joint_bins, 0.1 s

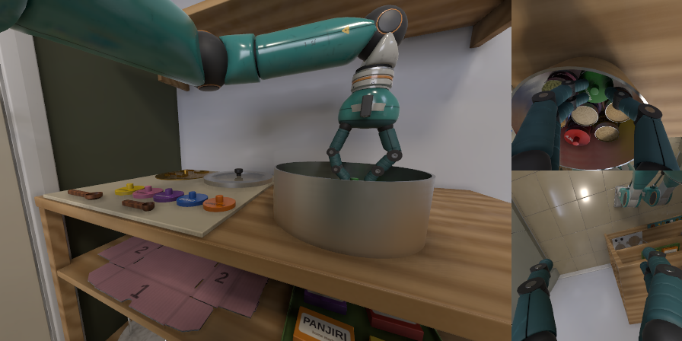R joints 128 128 -57 135 133 -111 -44, 247 -363 221, 0 1 -100, 0 100 1, 126, tips 0 -75 146, 12 74 147, -12 74 147. L joints 117 48 -71 90 -86 97 -21, 538 74 65, 0 5 -100, 1 -100 -5, 23, tips 0 21 145, 12 -19 146, -12 -19 146. Torso joints 360. Base. Head 34 9. Camera 168 52 121, 82 56 -15, 57 -83 0

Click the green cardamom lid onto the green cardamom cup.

128 128 128 128 128 128 128 255 128 128 128 128 128 128 128 128 128 132 128 130 126 131 132 127 50 128 126 127 128 128 128 128 128 128 128 128 128 128 128 128
